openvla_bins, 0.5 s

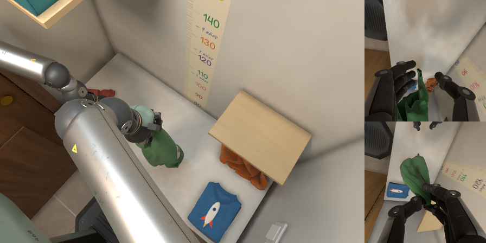R -91 18 669, 18 11 98, 20 -98 7, 0, tips 0 -4 142, 23 3 144, 0 12 148, -23 2 144. L -261 -14 955, 38 35 86, 45 -88 17, 40, tips 0 29 145, 23 -28 147, 0 -28 146, -23 -28 147. Base. Camera 1176, 1 -35 -94

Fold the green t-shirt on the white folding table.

128 128 128 130 128 128 0 128 128 128 128 128 128 128 128 128 128 128 128 128 128 128 128 128 128 80 128 128 128 128 128 128 128 128 128 128 128 128 128 128 128
